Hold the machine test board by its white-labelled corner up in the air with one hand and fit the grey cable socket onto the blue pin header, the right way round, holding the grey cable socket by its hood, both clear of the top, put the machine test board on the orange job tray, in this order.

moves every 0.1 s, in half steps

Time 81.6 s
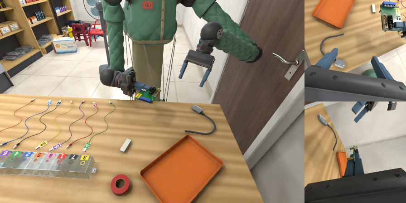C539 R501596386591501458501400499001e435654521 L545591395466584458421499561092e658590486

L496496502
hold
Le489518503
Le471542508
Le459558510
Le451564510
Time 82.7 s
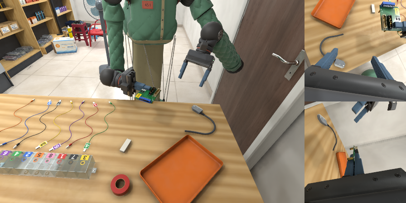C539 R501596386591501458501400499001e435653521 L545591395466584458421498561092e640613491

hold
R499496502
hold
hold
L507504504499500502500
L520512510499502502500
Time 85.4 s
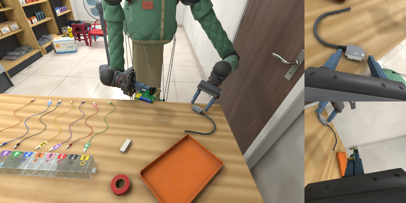C539 R501596386591501458501400499001e435654521 L563631398453577457432500573071e651617528

L492504497
L496500500
hold
hold
hold
L499496502498500499460
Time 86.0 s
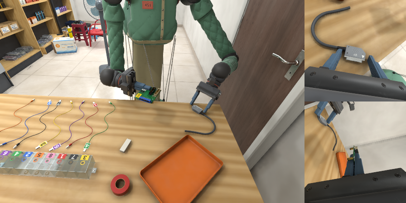C539 R501596386591501458501400499001e435654521 L562632398453577457432500573071e650618527

L499496502498500499460
L499496502500500500460
L497498501500500500490
L497492501500500500490
L497482501500498500490
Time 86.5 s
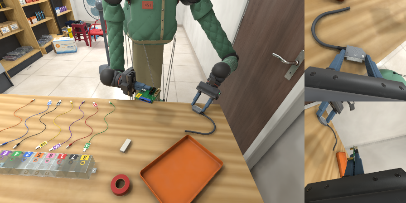C539 R501596387591501458501400499001e435654521 L562632398453576456432500573054e651618527

L497460498500496500500
L494434494500494500500
L490414489500490500500
L486402482500486500500e484498443
L478402475498486499500e473502429
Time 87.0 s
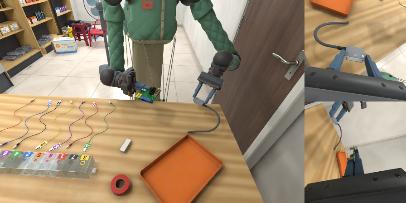C539 R501596386591501458501400499001e435654521 L561614395456576453426500568054e650617519

L470402465498486499500
R507496504 L465412455500484500500
R523492509500498500500 L457418448500484500500
R544486516e528498494 L451428442500486500500
R567482521498496499500e544498494 L449436438498486499500
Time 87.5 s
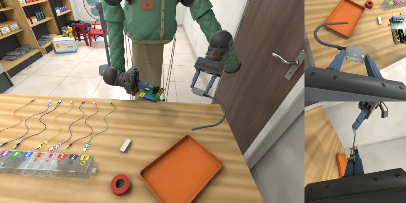C539 R506595388591501458501400499001e438654521 L551592382463577447418500557054e639615493

R585478527498494499500e552500492 L444442435498484499500
R591476528498494499500e553500490 L439450432500484500500
R587476526498494499500e553498490 L436462429500484500500
R583478526e550496491 L433472430498484499500
R568480523500496500500e542496493 L436488448498486499500
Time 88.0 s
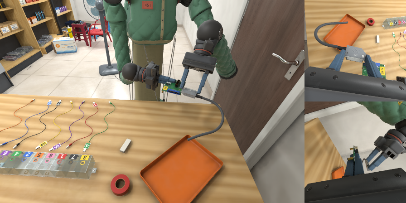C539 R530590394593500463500400500001e452653520 L535581362472577443410500544054e620612469

R545486519e530496493 L444508472498486499500
R521492511500498500500 L468522506497488501500
L493522534497492501500
R501496503 L508516547500496500500
L513508548
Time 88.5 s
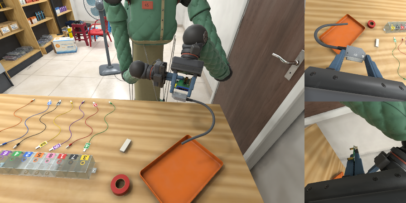C539 R537588397593500464500400500001e456653520 L529585364477576439407500536054e615615469

L510504537
L506502525
L503498514
L500498507
hold
